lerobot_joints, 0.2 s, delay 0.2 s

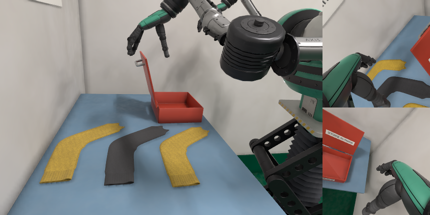R joints -34 75 84 111 89 -98 7, 345 -494 405, 0 1 -100, 100 0 0, 96, tips 15 -12 123, 21 106 124, 4 106 125, -13 107 122, -28 104 102. L joints 87 16 -62 87 47 -98 57, 569 -7 328, 0 1 -100, -100 0 0, 96, tips 15 12 123, 21 -106 124, 4 -106 125, -13 -107 122, -28 -104 102. Torso joints 288. Base. Camera 428 694 418, 12 -92 -37, -99 -15 6
{"right_j1.pos": -34.4, "right_j2.pos": 75.0, "right_j3.pos": 83.9, "right_j4.pos": 111.4, "right_j5.pos": 89.4, "right_j6.pos": -98.2, "right_j7.pos": 6.6, "right_grip.pos": 100, "right_thumb_x.pos": 15.0, "right_thumb_y.pos": -12.0, "right_thumb_z.pos": 123.1, "right_index_x.pos": 21.1, "right_index_y.pos": 105.6, "right_index_z.pos": 124.2, "right_middle_x.pos": 4.0, "right_middle_y.pos": 106.3, "right_middle_z.pos": 125.3, "right_ring_x.pos": -12.5, "right_ring_y.pos": 106.7, "right_ring_z.pos": 121.6, "right_little_x.pos": -28.1, "right_little_y.pos": 104.3, "right_little_z.pos": 102.2, "left_j1.pos": 87.4, "left_j2.pos": 15.9, "left_j3.pos": -61.6, "left_j4.pos": 86.9, "left_j5.pos": 46.8, "left_j6.pos": -98.0, "left_j7.pos": 56.9, "left_grip.pos": 100, "left_thumb_x.pos": 15.1, "left_thumb_y.pos": 12.0, "left_thumb_z.pos": 123.1, "left_index_x.pos": 21.1, "left_index_y.pos": -105.7, "left_index_z.pos": 124.2, "left_middle_x.pos": 4.0, "left_middle_y.pos": -106.2, "left_middle_z.pos": 125.3, "left_ring_x.pos": -12.5, "left_ring_y.pos": -106.9, "left_ring_z.pos": 121.5, "left_little_x.pos": -28.1, "left_little_y.pos": -104.4, "left_little_z.pos": 102.2, "t1.pos": 287.8, "forward.pos": 0.0, "left.pos": 0.0, "turn_left.pos": 0.0}

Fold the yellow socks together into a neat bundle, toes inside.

{"right_j1.pos": -34.4, "right_j2.pos": 75.0, "right_j3.pos": 83.9, "right_j4.pos": 111.2, "right_j5.pos": 89.4, "right_j6.pos": -98.2, "right_j7.pos": 6.4, "right_grip.pos": 100, "right_thumb_x.pos": 14.9, "right_thumb_y.pos": -12.0, "right_thumb_z.pos": 123.1, "right_index_x.pos": 21.1, "right_index_y.pos": 105.6, "right_index_z.pos": 124.3, "right_middle_x.pos": 3.9, "right_middle_y.pos": 106.3, "right_middle_z.pos": 125.3, "right_ring_x.pos": -12.6, "right_ring_y.pos": 106.7, "right_ring_z.pos": 121.6, "right_little_x.pos": -28.2, "right_little_y.pos": 104.3, "right_little_z.pos": 102.2, "left_j1.pos": 87.4, "left_j2.pos": 15.7, "left_j3.pos": -61.7, "left_j4.pos": 86.8, "left_j5.pos": 46.7, "left_j6.pos": -97.9, "left_j7.pos": 57.0, "left_grip.pos": 100, "left_thumb_x.pos": 15.1, "left_thumb_y.pos": 12.0, "left_thumb_z.pos": 123.1, "left_index_x.pos": 21.1, "left_index_y.pos": -105.7, "left_index_z.pos": 124.2, "left_middle_x.pos": 4.0, "left_middle_y.pos": -106.2, "left_middle_z.pos": 125.3, "left_ring_x.pos": -12.5, "left_ring_y.pos": -106.9, "left_ring_z.pos": 121.5, "left_little_x.pos": -28.1, "left_little_y.pos": -104.4, "left_little_z.pos": 102.2, "t1.pos": 287.8, "forward.pos": -0.2, "left.pos": 0.8, "turn_left.pos": 0.0}
